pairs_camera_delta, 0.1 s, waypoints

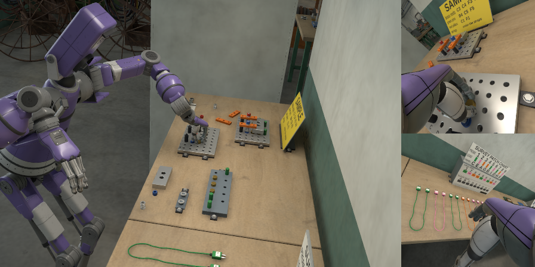R -351 115 1059, -7 87 48, 76 36 -55, 96, tips 15 -12 123, 21 106 124, 4 106 125, -13 107 122. L -6 32 1843, -7 87 48, -80 24 -55, 12, tips 16 -32 124, 24 -57 125, 6 -59 125, -10 -43 56. Base. Camera 954, 7 -87 -48

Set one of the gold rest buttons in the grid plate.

R: position x=+1 y=-1 z=+0 | L: position x=+0 y=+0 z=+1 rotation rx=+0.1 ry=-0.4 rz=+0.5 grip=-1 thumb thumb_x=+0 thumb_y=+1 thumb_z=+0 index index_x=+0 index_y=-1 index_z=+0 middle middle_x=+0 middle_y=-1 middle_z=+0 ring ring_x=+0 ring_y=+1 ring_z=+0 | base forward=+0 left=+0 turn_left=+0.0
